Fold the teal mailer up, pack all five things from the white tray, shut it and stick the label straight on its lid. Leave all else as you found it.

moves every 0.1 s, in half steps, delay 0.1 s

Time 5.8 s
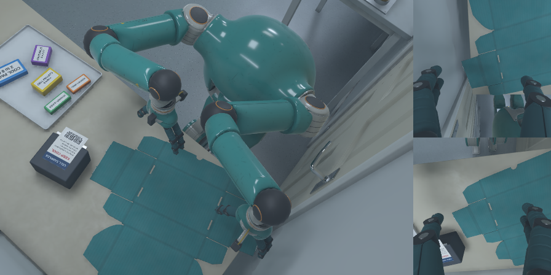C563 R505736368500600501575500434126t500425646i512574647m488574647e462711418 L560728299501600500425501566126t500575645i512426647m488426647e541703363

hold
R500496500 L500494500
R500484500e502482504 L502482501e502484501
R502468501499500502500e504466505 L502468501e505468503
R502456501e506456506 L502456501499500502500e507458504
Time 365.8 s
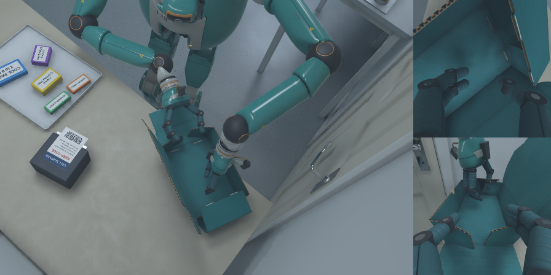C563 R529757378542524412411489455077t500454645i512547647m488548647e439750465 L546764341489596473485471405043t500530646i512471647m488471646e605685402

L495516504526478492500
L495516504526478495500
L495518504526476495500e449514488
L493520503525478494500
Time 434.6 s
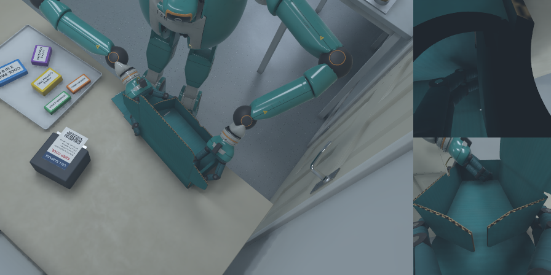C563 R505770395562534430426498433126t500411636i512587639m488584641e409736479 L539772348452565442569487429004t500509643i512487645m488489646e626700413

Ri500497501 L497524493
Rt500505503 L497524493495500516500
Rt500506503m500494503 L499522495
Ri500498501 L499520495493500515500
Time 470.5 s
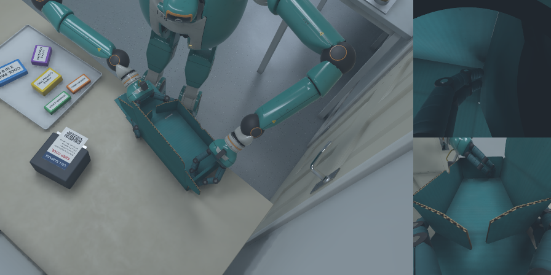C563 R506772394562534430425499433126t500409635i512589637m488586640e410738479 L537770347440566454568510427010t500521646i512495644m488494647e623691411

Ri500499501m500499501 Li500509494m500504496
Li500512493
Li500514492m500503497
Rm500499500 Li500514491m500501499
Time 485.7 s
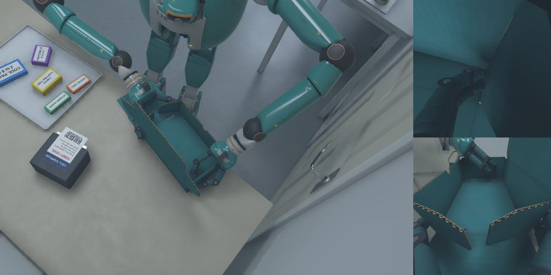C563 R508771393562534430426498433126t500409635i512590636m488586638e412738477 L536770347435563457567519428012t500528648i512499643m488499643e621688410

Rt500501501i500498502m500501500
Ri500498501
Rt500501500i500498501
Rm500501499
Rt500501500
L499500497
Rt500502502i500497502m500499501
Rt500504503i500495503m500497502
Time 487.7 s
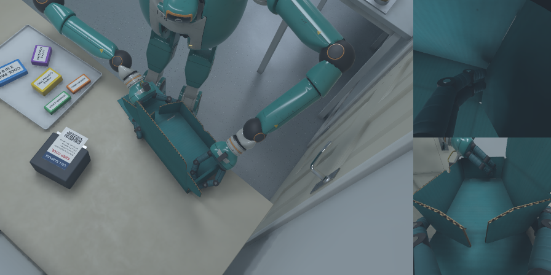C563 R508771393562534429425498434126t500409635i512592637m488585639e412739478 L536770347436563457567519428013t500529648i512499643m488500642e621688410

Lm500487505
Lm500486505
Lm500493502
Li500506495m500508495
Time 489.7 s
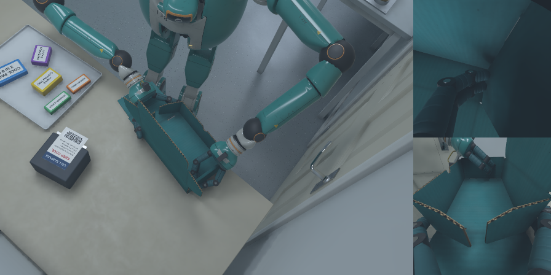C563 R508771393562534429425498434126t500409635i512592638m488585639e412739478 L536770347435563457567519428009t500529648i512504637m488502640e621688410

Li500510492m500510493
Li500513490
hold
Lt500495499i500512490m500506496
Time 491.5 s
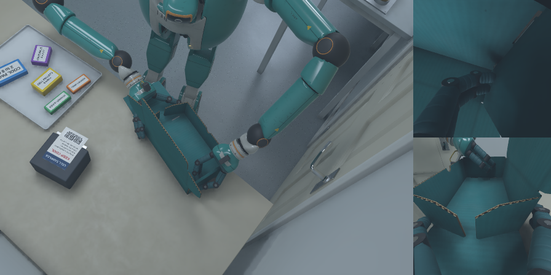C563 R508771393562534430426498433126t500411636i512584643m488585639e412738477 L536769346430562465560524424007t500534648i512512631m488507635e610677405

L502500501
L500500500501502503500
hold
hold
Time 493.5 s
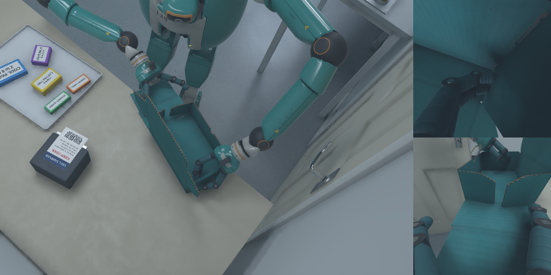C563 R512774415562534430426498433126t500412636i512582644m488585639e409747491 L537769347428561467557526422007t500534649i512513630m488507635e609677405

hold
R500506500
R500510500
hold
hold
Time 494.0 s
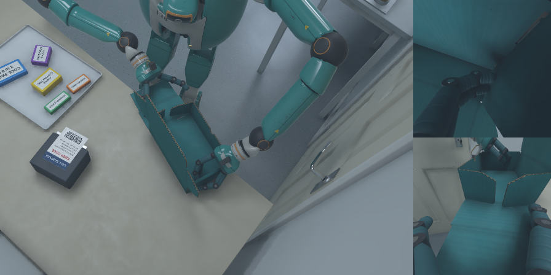C563 R512774415562534429426497433126t500412636i512582644m488586638e410747492 L537769347428561467557526422007t500534649i512513630m488507635e609677405

hold
L500500500502502501500
L501500498503506502500
L501500498502508504500e495504497
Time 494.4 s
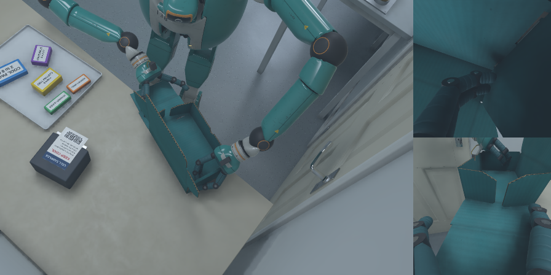C563 R512774415562534429426496433126t500412636i512582644m488586638e410747492 L537769347427561469556527422007t500534649i512513630m488507635e607677405

L503500499501508503500
L503500499503508502500
L501500498503508502500e497504498
L501500498
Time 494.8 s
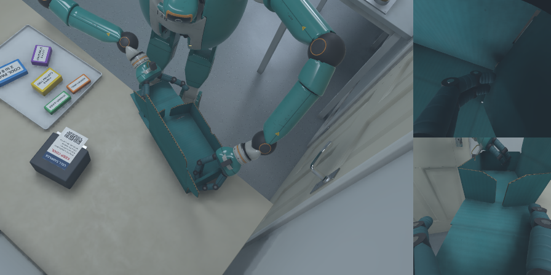C563 R512774415562534429426496433126t500412636i512582644m488586638e410747491 L537769347425561474551529419008t500535649i512512630m488507635e607678404

hold
hold
L501500498500500504500
L501502498499500506500
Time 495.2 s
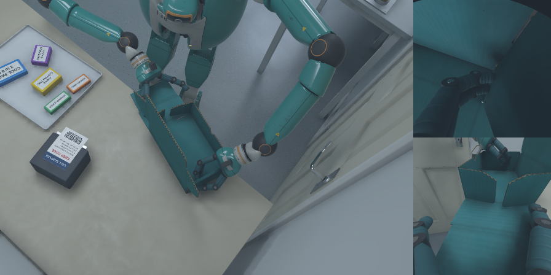C563 R512774415562534429426496433126t500412636i512582644m488586638e410747491 L537769347424560474551529419008t500535649i512512631m488507635e608679404

L501502498499500506500e517518503
L501502498499500506500e517516506
Le510512504
hold
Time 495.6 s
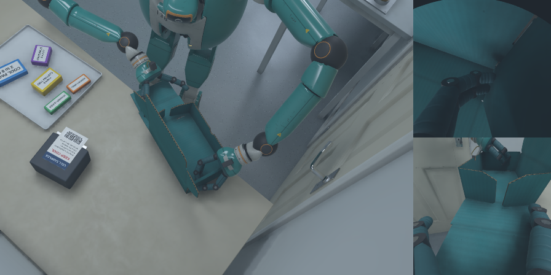C563 R512774415562534429426496433126t500412636i512582644m488585638e410747492 L537769347423557473550529419008t500535649i512512631m488507635e611681405

hold
L499506497
L498510496499502506500
L498514496
L498518496498502508500
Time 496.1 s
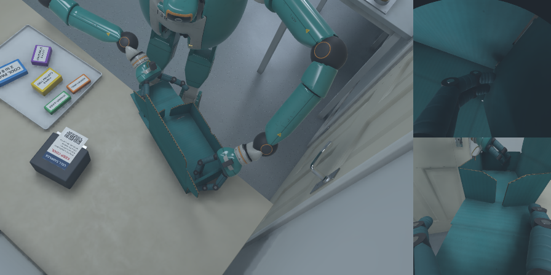C563 R512774415562534429426496433126t500412636i512582644m488586638e410747492 L537769347423557473550529419008t500535649i512512631m488507635e611682405

hold
hold
hold
L498516496496502510500
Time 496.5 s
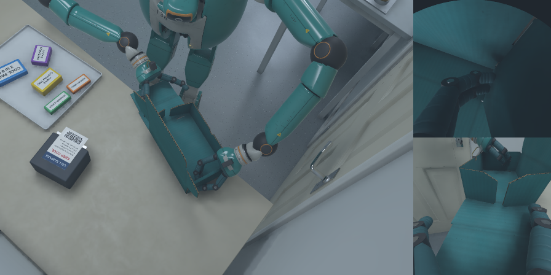C563 R512774415562534429426496433126t500412636i512582644m488586638e410747491 L537769347423557472550529419008t500534649i512512630m488507635e611682405

L498516496494502513500
L498516496495502516500
L499518495494502517500
hold
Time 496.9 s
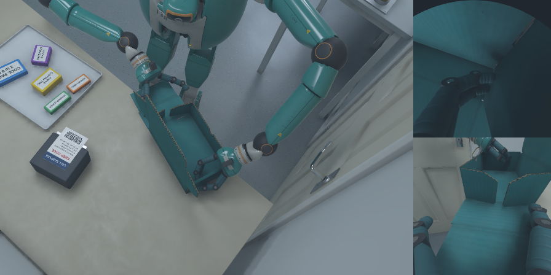C563 R512774415562534429426496433126t500412636i512582644m488586638e410747491 L537769347422555471550528418008t500535649i512512630m488507635e612684406

hold
hold
L499518495498502515500
L499518495500502512500
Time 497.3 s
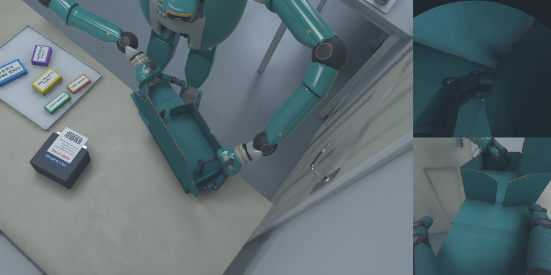C563 R512774415562534429426496433126t500412636i512582644m488586638e410747491 L537769347422555471550528418008t500534649i512512630m488507635e612684406

L500518493499504509500
L500516493499504509500
hold
hold
Lt500507498
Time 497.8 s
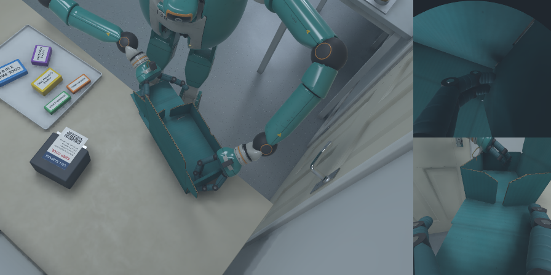C563 R512774415562534429426496433126t500412636i512582644m488586638e410747491 L536769346422556471550528418008t500534649i512512630m488507635e612683405

Lt500509497
Lt500509497
hold
hold
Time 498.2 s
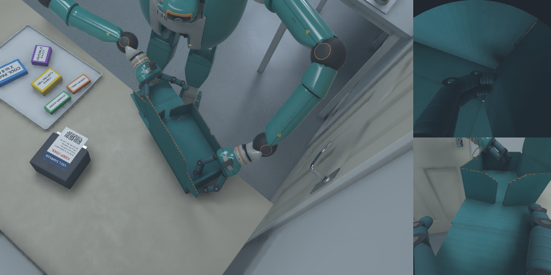C563 R512774415562534429426496433126t500412636i512582644m488586638e410747491 L536769347422556473549529418015t500543646i512514629m488508634e611683405

Lt500501499
hold
hold
hold
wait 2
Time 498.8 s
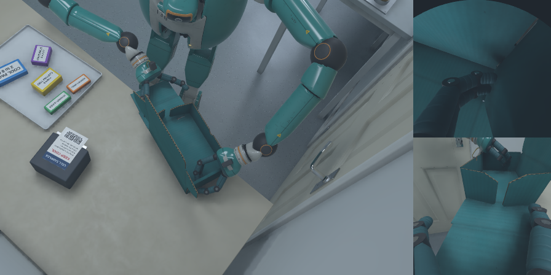C563 R512774415562534429426496433126t500412636i512582644m488586638e410747491 L536769347421556473549529418016t500544644i512514629m488508634e611683405

hold
L502518492499500506500
L502520492
L502522492499500506500
L502524492500500504500
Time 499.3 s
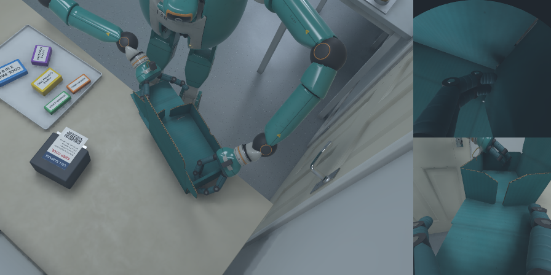C563 R512774415562534429426496433126t500412636i512582644m488586638e410747491 L536769347422556473549529418016t500544645i512514629m488508634e611683405

hold
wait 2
L502522492
L502524492500500507500
L502526492
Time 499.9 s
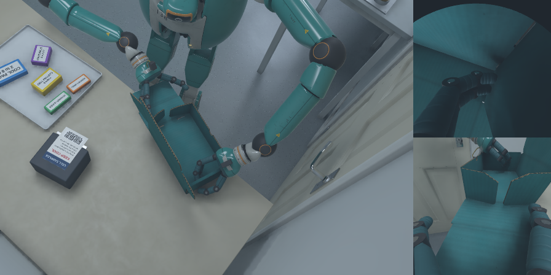C563 R512774415562534429426496433126t500412636i512582644m488586638e410747491 L536770347423557473550529418016t500544645i512514629m488508634e610682405

L504526490500500507500
hold
L504526490499500506500
hold
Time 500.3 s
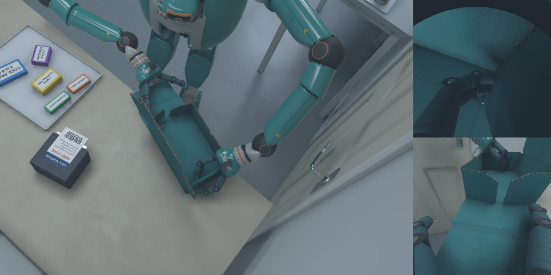C563 R512774415562534429426496433126t500412636i512582644m488586638e410747491 L536770347423558473550529418016t500544645i512514629m488508634e610682405

hold
L502526492
L502526492500500507500
L502528492
L504528490500500507500
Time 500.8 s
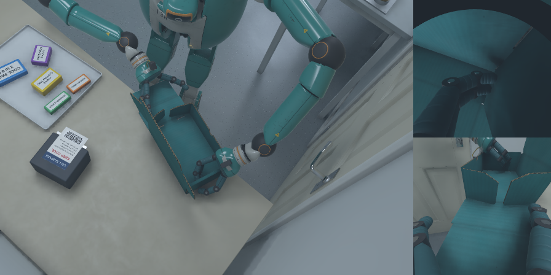C563 R512774415562534429426496433126t500412636i512582644m488586638e410747491 L536770347424559474551529419016t500544645i512514629m488508634e609682404

L504528490
hold
hold
L501528491
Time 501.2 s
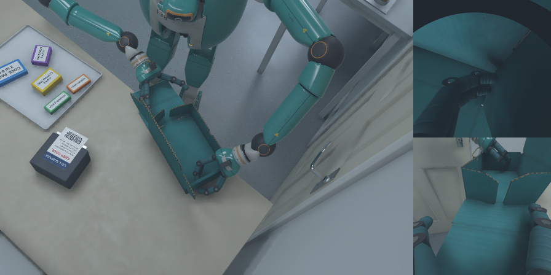C563 R512774415562534429426496433126t500412636i512582644m488586638e410747491 L536771347424560474551529419016t500544645i512514629m488508634e609682404

hold
L504530490500500507500
hold
hold
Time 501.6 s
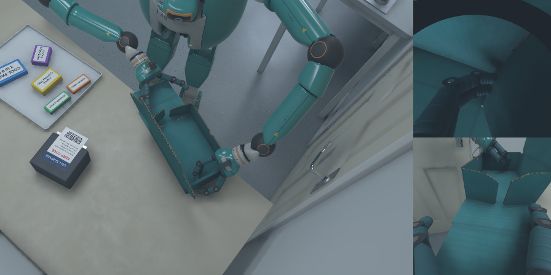C563 R512774415562534429426496433126t500412636i512582644m488586638e410747491 L536771347425561474551528419016t500544645i512514628m488509634e608681404

L502528489
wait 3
L502530489
L502530489499502509500
L502532489
L502530489501500510500
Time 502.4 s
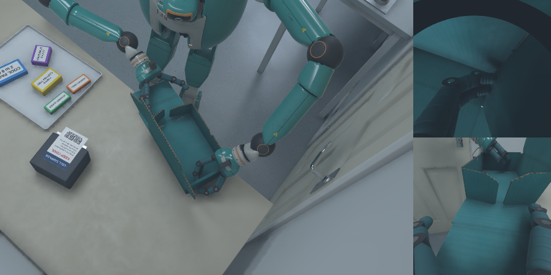C563 R511774415562534429426496433126t500412636i512582644m488586638e410747491 L536771347426562474552528419015t500544645i512515628m488509633e607681404

hold
hold
L500522496
L500518496498500508500
L500514496
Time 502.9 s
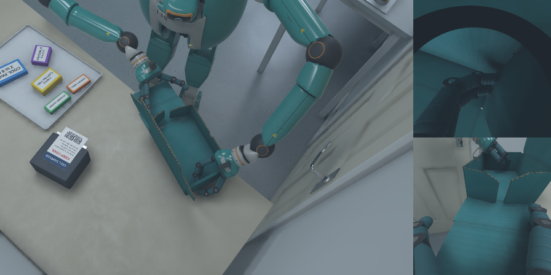C563 R512774415562534429426496433126t500412636i512582644m488586638e410747491 L536772346426562474552528419015t500544645i512515627m488510633e607681404

L500510496
L500510496
hold
Lm500504497
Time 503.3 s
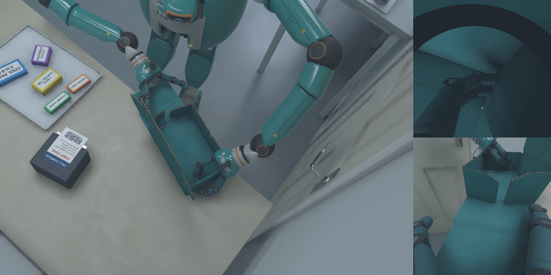C563 R511774415562534429426497433126t500412636i512582644m488586638e410747491 L536772346425562474551529419014t500544645i512516627m488510633e608681404

Lm500505496
Li500494507m500493506
Li500490508m500490507
Li500487509m500486508
Li500488508m500491506
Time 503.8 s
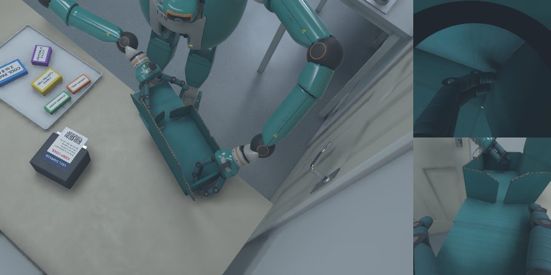C563 R511774415562534429426497433126t500412636i512582644m488586638e410747491 L536771346425561473552528419022t500544645i512508634m488502639e608681404

Li500494506m500496504
Lm500500502
Li500500501
L501512498500502504500m500501499
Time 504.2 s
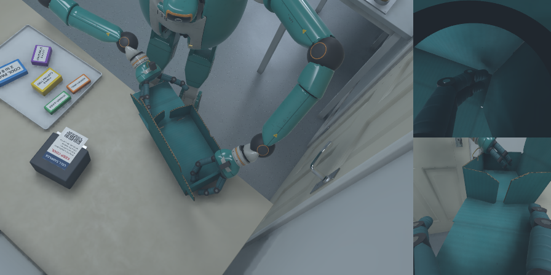C563 R511774415562534429426497433126t500412636i512582644m488586638e410747491 L536771346426561473552528420027t500544645i512502640m488498642e608681404

hold
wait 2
L501504498
L503494499501500503500e514504504
L504488500499500502500e516498508
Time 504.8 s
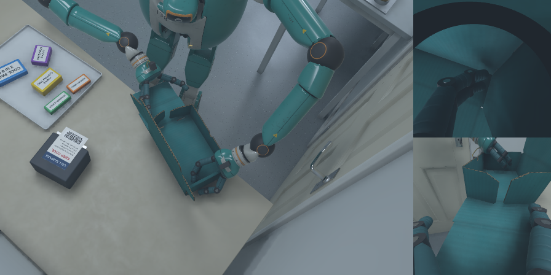C563 R511774415562534429426496433126t500412636i512582644m488586638e410747491 L536771346426562473552528419026t500544645i512502640m488499641e609681404

L502484501499502502500e512494507
L499488502
hold
L500502500
